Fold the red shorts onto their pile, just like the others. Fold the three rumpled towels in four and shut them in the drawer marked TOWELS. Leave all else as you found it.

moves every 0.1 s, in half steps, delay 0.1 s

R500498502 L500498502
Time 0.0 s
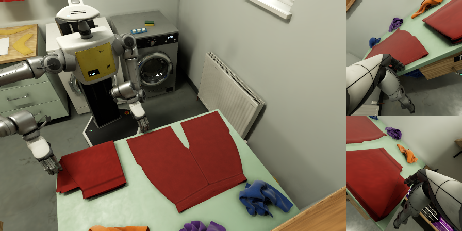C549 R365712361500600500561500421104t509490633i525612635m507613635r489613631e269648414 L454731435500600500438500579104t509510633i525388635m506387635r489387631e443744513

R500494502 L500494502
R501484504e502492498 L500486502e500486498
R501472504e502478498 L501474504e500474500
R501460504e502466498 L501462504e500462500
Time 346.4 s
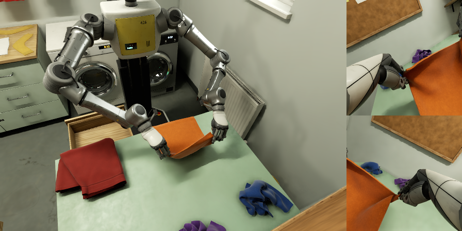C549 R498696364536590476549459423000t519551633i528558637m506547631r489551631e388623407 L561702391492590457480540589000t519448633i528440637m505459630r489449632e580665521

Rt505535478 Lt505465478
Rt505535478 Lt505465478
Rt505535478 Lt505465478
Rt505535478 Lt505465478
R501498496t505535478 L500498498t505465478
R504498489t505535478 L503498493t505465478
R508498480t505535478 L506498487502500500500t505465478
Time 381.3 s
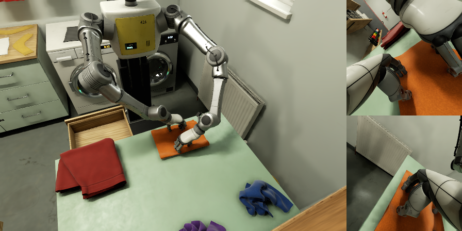C549 R511731430503600501592497538049t513517634i524583636m507583635r488584631e423623411 L523731398497600498592504538049t513482634i525417636m506417635r489416631e562635476

Ri500495500m500496500r500495500 Li500506500m500505500r500505500
Rt501505500i500495500m500496500r500495500 Lt501496500i500506500m500505500r500505500
Rt501505500i500494500m500496500r500495500 Li500506500m500505500r500505500
Rt501506500i500494500m500496501r500495500 Lt501496500i500506500m500505500r500505500
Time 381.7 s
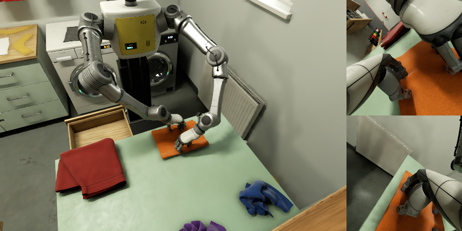C549 R511731430503600501592497538043t513519634i525577636m507578635r489577631e423623411 L523731398497600498592504538040t514479634i525424636m507423635r489423631e562634476

Rt501506500i500494500m500496501r500495500 Lt501496500i500506500m500505500r500505500
Rt501506500i500494500m500495500r500495500 Lt501495500i500506500m500505500r500505500
Rt501506500i500494500m500494500r500495500 Lt501495500i500507499m500505500r500505500
Rt501507500i500493500m500494500r500495500 Lt501495500i500507499m500505500r500505500
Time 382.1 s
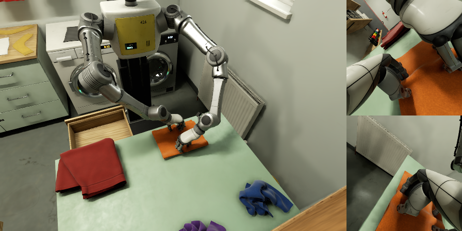C549 R512731430503600501592497539033t514522635i525571636m507572636r489570631e423623411 L523731398497600498592504538030t514476634i525430636m507430635r489430631e562634476

R496508501t501507500i500493500m500495500r500495500 Lt501495500i500506499m500505500r500505500
Rt501507500i500493500m500494500r500495500 Lt501494500i500505500m500504500r500505500
Rt501507500i500493500m500494500r500495500 Lt501494500i500504500m500504500r500505500
Rt501508499i500492499m500494499r500495500 Lt501494500i500505500m500504500r500505500
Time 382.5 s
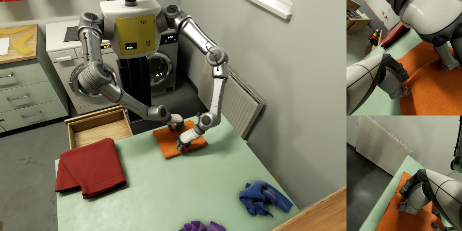C549 R512731430503600501592496539022t515527635i525564636m507567636r489565631e423623411 L523731398497600498592504538021t515473634i525436635m507436635r489435631e562634476

Rt501508499i500492499m500494499r500494500 Lt501493500i499506500m500504500r500505500
Rt501508500i500492499m500494500r500494500 Lt501493500i499506500m500505501r500505500
Rt500503499i500493498r500494500 Lt501497499i499507499m500505500r500505500
Ri499497499m500495500r500494500 Li500508499m500506500r500505500
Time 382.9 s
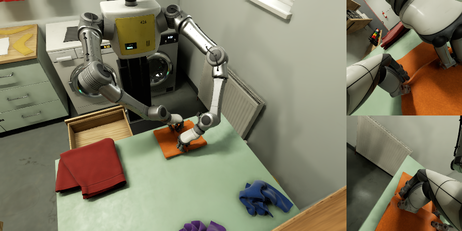C549 R512731430503600501592496538011t515531635i526557636m507559636r489557632e423623411 L523731398497600498592504538013t515469635i525441636m507440636r489441632e562634476

Rm500494499r500495499 Li500508498m500507499r500506500
Rm500494500r500496499 Lr500505500
Rm500499500 Lt501496499i499503499m499502499
Rt502519495i498490496m499495497 Lt502479495i497510496m499505497
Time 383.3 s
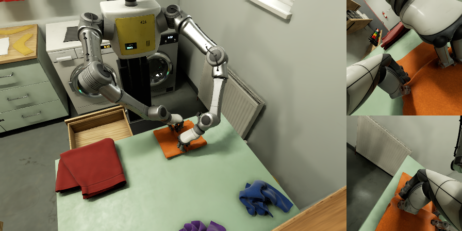C549 R512731430504600501592496539010t515530634i525555636m507556636r488553632e423624411 L523731398496600498592504538010t515471634i526446636m507445636r489447632e562634476

Rt504535487i496482492m499491494 Lt504464487i495518491m499509494
Rt506546479i494476487m499487492 Lt506455479i493524487m499513492
Rt506543480i494477488 Lt505458479i493525487
Rt506542480i494477488m497486493 Lt505459480m498514493
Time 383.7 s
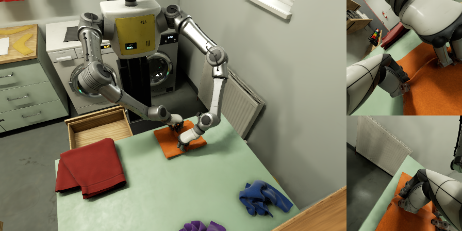C549 R512731430504600501592496539004t516534634i525553635m510556635r488553632e423624411 L523731398496600498592504538004t516465633i524446636m508444635r489448632e562634476

Rt506543479i493476488m496485493 Lt505459480i493526487m497515493
Rt506543479i493476487m496484492 Lt505458479i492526486
Rt506543479 Lt506457479m497516492
Rt506544478i493476487m502485493 Lt506457479
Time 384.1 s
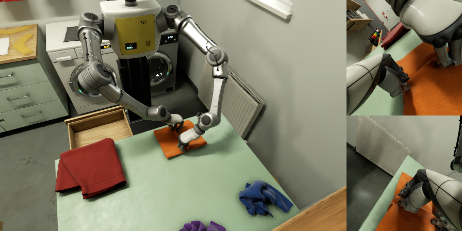C549 R512731430504600501592496539003t516535634i525552635m506555636r488552631e423624411 L523731398496600498592504538003t516465634i525447635m508445636r489448632e562634476

Rt506544478 Lt506457478m498517491
Rt506545478m496484492 Lt506457478
Rt506545478 Lt506457478
R496504503t506545478 L500504502t506456478
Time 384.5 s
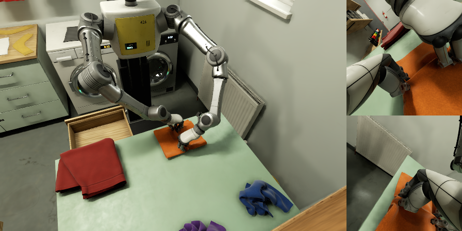C549 R512731430504600501592496539002t516535634i525552635m507555636r488552631e423624411 L523731398496600498592504538003t516465634i526447635m506446636r489448632e563634476

R496500503t506545478m499484492 L500498502t506456478
R496492501t506545478 L500490502t506456478
R496482503t506545478 L500480502t506456478
R496474503t506545477m499484491 L500472502t506456478
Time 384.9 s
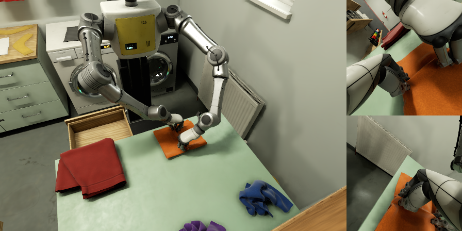C549 R512730430504600501592496539002t516535634i525552635m506554636r488552631e423623411 L523730398496600499592504538003t516465634i526447635m506445637r489448632e563634476

R497468505t506545477 L499468504t506456478
R496468503t506545477 L498468502t506456478
R496470503t506545477 L498468502t506456478
R498474500t506545477 L500474502t506456478
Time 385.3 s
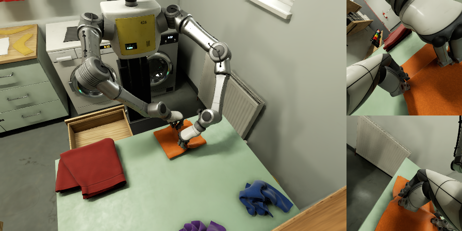C549 R511725430504600501592496538002t516535634i525553635m507554637r488552631e422618411 L523725398497600498592504538002t516464634i526447636m506445637r489448632e565629476

R498482502t506545477 L498480500t506456478
R498488502t506545477 L498486500t506456478
Rt506545477 Lt506456477
Rt506545477 Lt506456477
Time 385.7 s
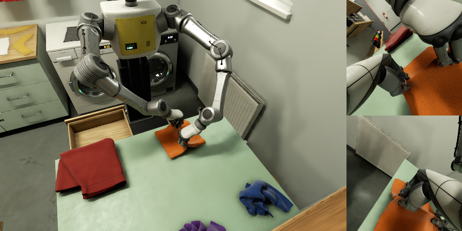C549 R511721430504600502592496538002t516535634i525553635m507554637r488552631e422614410 L523720398496600498592504538002t516464634i526446636m506445637r489448632e566625477

Rt506545477 Lt506456477
R498498502t506545477 Lt506456477
Rt506545477 Lt506456477
R498492502t506545477 L498492502t506456477
R496482503t506545477 L498480502t506456477
R496466503t506545477 L500464502t506456477
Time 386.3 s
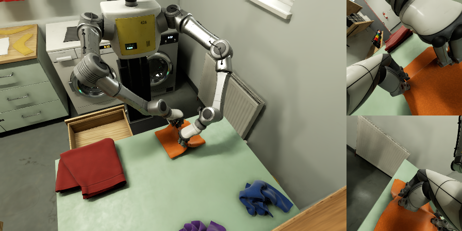C549 R511721430504600502592496538002t516535634i525553635m507554637r488552631e422613410 L523720398496600499592504538002t516464634i526446636m506445637r489448632e566625477

R496452503t506545477 L500452502t506456477
R498442502t506545477 L500442502t506456477
R497440505t506545477 L501438504t506456477
R497438507t506545477 L499436504t506456477e502452500
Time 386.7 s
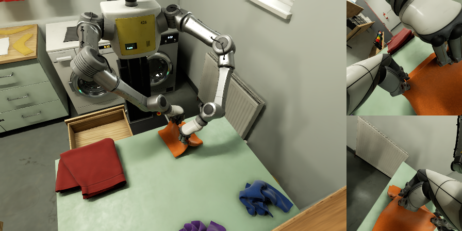C549 R511711430504600501592496538002t516535634i525553635m507554637r488552631e421605411 L523711398496600498592504539002t516464634i526446636m506445637r489448632e568618478

R494436509t506545477 L497434505t506456477
R491434516t506545477 L494434513t506456477
R489436525t506545477 L490432522t506456477
R486444533t506545477 L486440531t506456477
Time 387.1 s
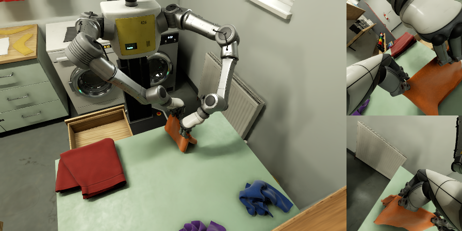C549 R511698431504600501592496538002t516535634i525553635m507554637r488552631e420592412 L523698399496600498592504539002t516464634i526446636m506445637r489448632e570607479

R483456538t506545477 L485454538t506456477
R481470540t506545477 L481470540t506456477
R480480543t506545477 L481478540t506456477
R477486547t506545477 L478486545t506456477
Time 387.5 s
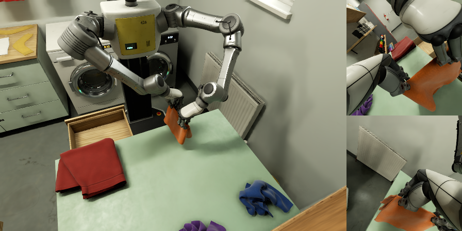C549 R508689439504600501592496538002t516535634i525553635m507554637r488552631e417585413 L520689406496600498592504539002t516464634i526446636m506445637r489448632e573597484

R475488552t506545477 L477488551t506456477
R473490558t506545477 L474488556t506456477
R470490563t506545477 L471490561t506456477
R470492563t506545477 L472492563t506456477
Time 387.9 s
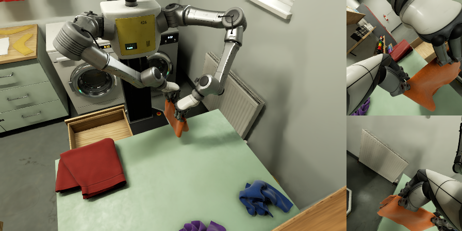C549 R503687449504600501592496538002t516535634i525553635m507554637r488552631e413585412 L516686417496600498592504539002t516464634i526446636m506445637r489448632e576592490

R470494563t506545477 L472494563t506456477
R472498556t506545477e497514496 L474496556t506456477
R479498547t506545477 L478498545t506456477
R484500532t506545477 L485498529t506456477
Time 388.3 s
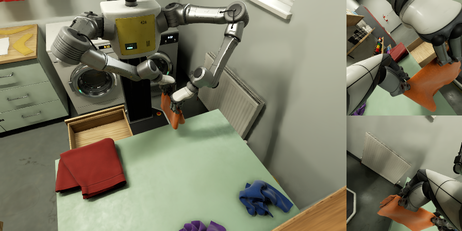C549 R498686461504600501592496538002t516535634i525553635m507554637r488552631e410589411 L510685429497600498592504539002t516464634i526446636m506445637r489448632e578588494

Rt506545477 L492498514t506456477
Rt506545477 Lt506456477
Rt506545477 Lt506456477
R498498502t506545477 Lt506456477
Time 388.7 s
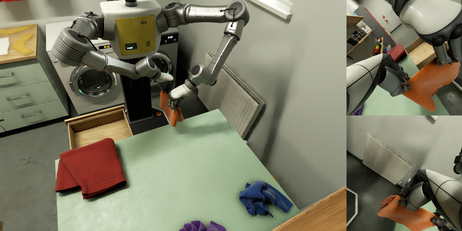C549 R496686465504600501592496538002t516535634i525553635m507554637r488552631e410590411 L509685433496600498592504539002t516464634i526446636m506445637r489448632e579587496

Rt506545477 Lt506456477
Rt506545477 Lt506456477
Rt506545477 Lt506456477
Rt506545477 Lt506456477
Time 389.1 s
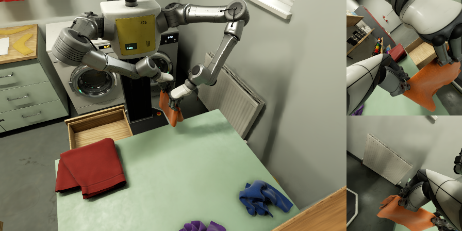C549 R496685465504600502592496538002t516535634i525553635m507554637r488552631e410590411 L509685433496600499592504539002t516464634i526446636m506445637r489448632e579587496

Rt506545477 Lt506456477
Rt506545477 Lt506456477
Rt506545477 Lt506456477
Rt506545477 Lt506456477
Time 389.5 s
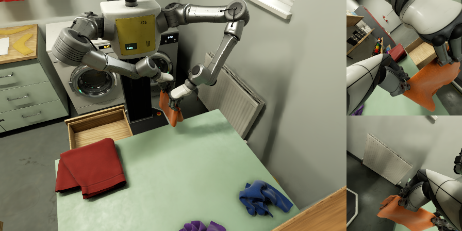C549 R496685465504600502592496538002t516535634i525553635m507554637r488552631e411590411 L509685433496600499592504539002t516464634i526446636m506445637r489448632e579587496

Rt506545477 Lt506456477
Rt506545477 Lt506456477
Rt506545477 Lt506456477
Rt506545477 Lt506456477
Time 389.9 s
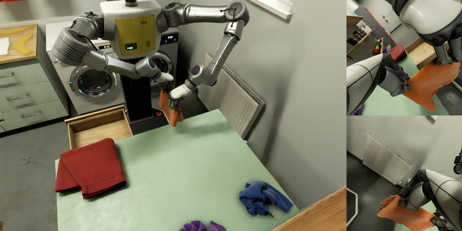C549 R496685465504600502592496538002t516535634i525553635m507554637r488552631e411590411 L509685433496600499592504539002t516464634i526446636m506445637r489448632e579587496

Rt506545477 Lt506456477 B499498500
Rt506545477 Lt506456477 B497492500
Rt506545477 Lt506456477 B493482500
Rt506545477 Lt506456477 B489472500
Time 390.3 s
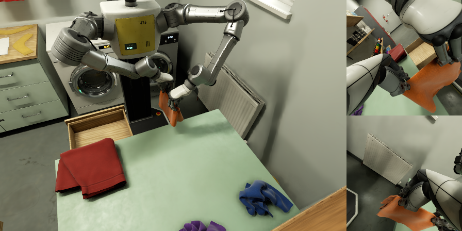C549 R495686465503600502592496538002t516535634i525553635m507554637r488552631e409590411 L507686433496600499592504539002t516464634i526446636m506445637r489448632e578587496

R488498500t506545477 Lt506456477 B486462500
Rt506545477 Lt506456477 B483453500
Rt506545477 Lt506456477 B480446500
Rt506545477 Lt506456477 B478441500
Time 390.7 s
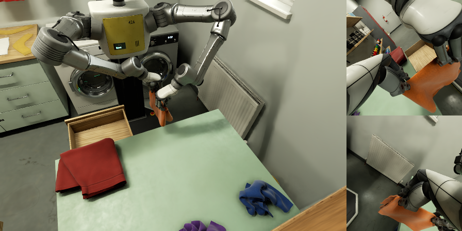C549 R476685464504600502592496538002t516535634i525553635m507554637r488552631e393590410 L488685432496600499592504538002t516464634i526446636m506445637r489448632e562587495

Rt506545477 Lt506456477 B476437500
Rt506545477 Lt506456477 B475435500
Rt506545477 Lt506456477 B475434500
Rt506545477 Lt506456477 B476435500
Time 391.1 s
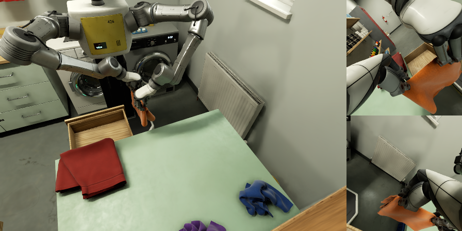C549 R448685463504600502592496538002t516535634i525553635m507554637r488552631e366590409 L460685431496600499592504539002t516464634i526446636m506445637r489448632e534587494

Rt506545477 Lt506456477 B477438500
Rt506545477 Lt506456477 B479443500
Rt506545477 Lt506456477 B481449499
Rt506545477 Lt506456477 B484457500
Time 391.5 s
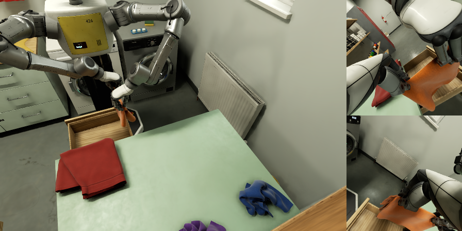C549 R421685462504600502592496538002t516535634i525553635m507554637r488552631e339590408 L433685430496600499592504539002t516464634i526446636m506445637r489448632e507587493

Rt506545477 Lt506456477 B487466500
Rt506545477 Lt506456477 B491476500
Rt506545477 Lt506456477 B495486500
Rt506545477 Lt506456477
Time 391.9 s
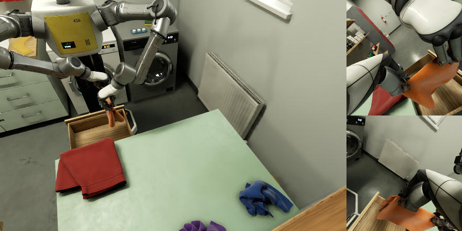C549 R408685461504600502592496538002t516535634i525553635m507554637r488552631e323590407 L420685429497600499592504538002t516464634i526446636m506445637r489448632e491587492

Rt506545477 Lt506456477
Rt506545477 Lt506456477
Rt506545477 Lt506456477
Rt506545477 Lt506456477
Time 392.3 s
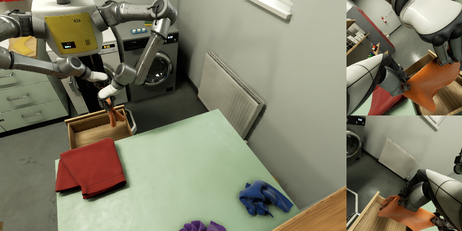C549 R408686461503600502592496538002t516535634i525553635m507554637r488552631e321590407 L420686429496600499592504539002t516464634i526446636m506445637r489448632e490587492

Rt506545477 Lt506456477
Rt506545477 Lt506456477
Rt506545477 Lt506456477
Rt506545477 Lt506456477
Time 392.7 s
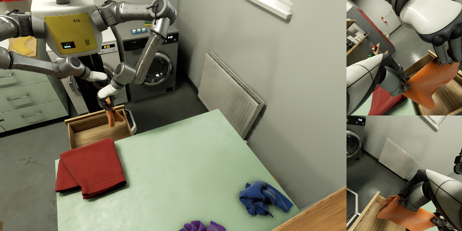C549 R407685461504600502592496538002t516535634i525553635m507554637r488552631e321590407 L419685429496600499592504539002t516464634i526446636m506445637r489448632e490587492

Rt506545477 Lt506456477
Rt506545477 L496498503t506456477
Rt506545477 Lt506456477
Rt506545477 L498498500t506456477
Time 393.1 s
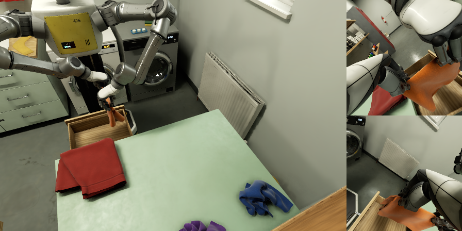C549 R407686461504600502592496538002t516535634i525553635m507554637r488552631e321590407 L419685429496600499592504539002t516464634i526446636m506445637r489448632e490587492

Rt506545477 Lt506456477
Rt506545477 Lt506456477
Rt506545477 Lt506456477
Rt506545477 Lt506456477
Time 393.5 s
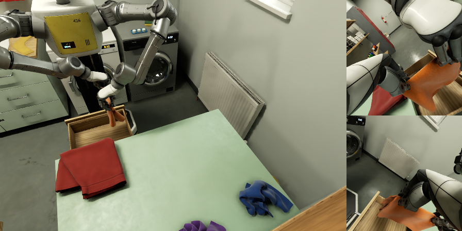C549 R407686461504600502592496538002t516535634i525553635m507554637r488552631e321590407 L419685429496600499592504539002t516464634i526446636m506445637r489448632e490587492

Rt506545477 Lt506456477
Rt506545477 Lt506456477
Rt506545477 Lt506456477
Rt506545477 Lt506456477
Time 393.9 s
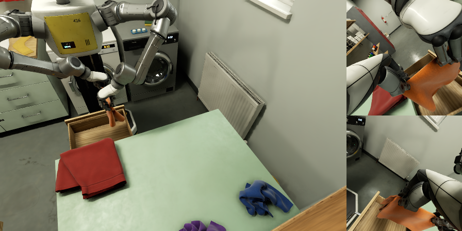C549 R407686461504600502592496538002t516535634i525553635m507554637r488552631e321590407 L419685429496600499592504539002t516464634i526446636m506445637r489448632e490587492

Rt506545477 Lt506456477
Rt506545477 Lt506456477
Rt506545477 Lt506456477
Rt506545477 Lt506456477
